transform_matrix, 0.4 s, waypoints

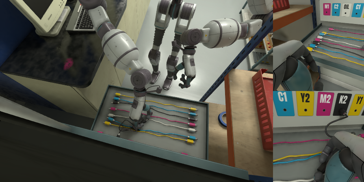R 780 173 807, 7 42 -91, 97 -23 -3, 14, tips 24 34 133, 26 83 136, 8 54 93. L 494 240 844, 38 -26 -89, -57 -82 -1, 17, tips 24 -32 133, 25 -84 135, 9 -55 93. Base. Camera 947 270 1539, -38 -28 -88, -48 88 -7
right matrix: 0.222 0.973 0.067 0.780 0.880 -0.229 0.415 0.173 0.419 -0.033 -0.907 0.807; gripper: 0.014; thumb: 0.024 0.034 0.133; index: 0.026 0.083 0.136; middle: 0.008 0.054 0.093
left matrix: 0.729 -0.570 0.379 0.494 -0.509 -0.822 -0.256 0.240 0.457 -0.007 -0.889 0.844; gripper: 0.017; thumb: 0.024 -0.032 0.133; index: 0.025 -0.084 0.135; middle: 0.009 -0.055 0.093
base: 0.000 0.000 0.000

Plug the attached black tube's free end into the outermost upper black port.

right matrix: 0.222 0.973 0.063 0.767 0.880 -0.228 0.416 0.170 0.419 -0.036 -0.907 0.807; thumb: 0.024 0.034 0.134; index: 0.025 0.082 0.136
left matrix: 0.729 -0.570 0.379 0.495 -0.509 -0.822 -0.255 0.239 0.457 -0.007 -0.889 0.844
